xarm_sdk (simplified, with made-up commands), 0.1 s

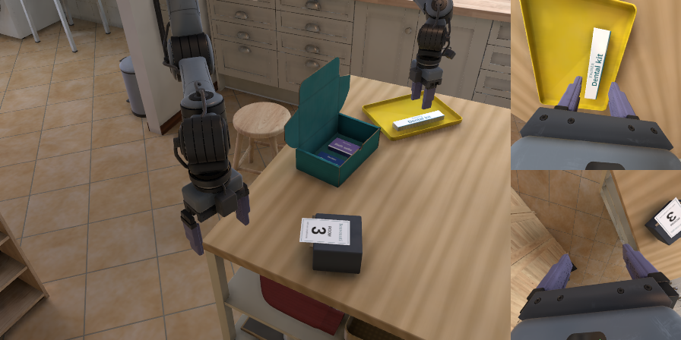R 439 -481 272, 0 0 -100, 0 100 0, 94. L 291 396 92, 2 -1 -100, 92 -39 2, 50. Base. Camera 952 -778 904, -61 46 -64, 65 76 -7
right.set_servo_cartesian([439.0, -480.9, 271.8, -180.0, 0.0, 180.0])
right.set_gripper_position(850)
left.set_servo_cartesian([291.1, 395.6, 91.7, 179.0, 0.0, 67.0])
left.set_gripper_position(450)
base.move(0.0, 0.0, 0.0)

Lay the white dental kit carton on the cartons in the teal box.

right.set_servo_cartesian([438.5, -480.9, 271.7, -180.0, 0.0, 180.0])
left.set_servo_cartesian([291.2, 399.4, 88.9, 180.1, 0.2, 67.9])
base.move(-0.1, -0.1, 0.0)
